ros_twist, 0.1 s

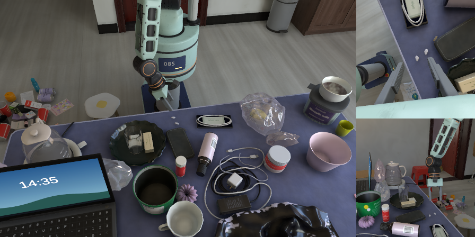R 486 -64 88, 9 42 -90, 97 -23 0, 50. Camera 1265 -207 916, -64 14 -76, 19 98 2

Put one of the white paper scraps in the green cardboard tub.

twist: {linear: {x: -0.026, y: 0.014, z: -0.077}, angular: {x: 0.00, y: 0.00, z: 0.04}}
gripper: {position: 0.050}
